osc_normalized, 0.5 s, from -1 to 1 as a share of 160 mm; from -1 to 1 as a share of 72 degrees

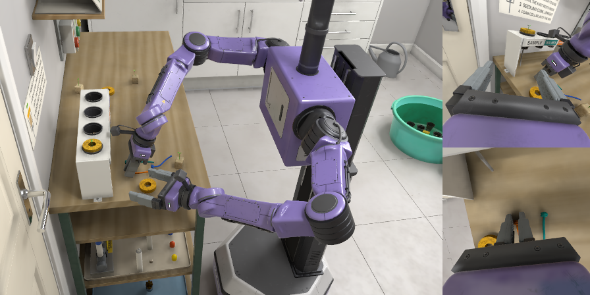R 598 43 18, 37 3 -93, 10 -100 0, 15. L 555 203 108, 84 -53 -11, -53 -85 0, 94. Base. Camera 556 1084 961, -18 -76 -63, -98 17 8

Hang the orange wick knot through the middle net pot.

[-0.048, -0.004, 0.129, 0.000, 0.000, 0.000, 0.75, 0.000, 0.000, 0.000, 0.000, 0.000, 0.000, -1.00, 0.000, 0.000, 0.000]
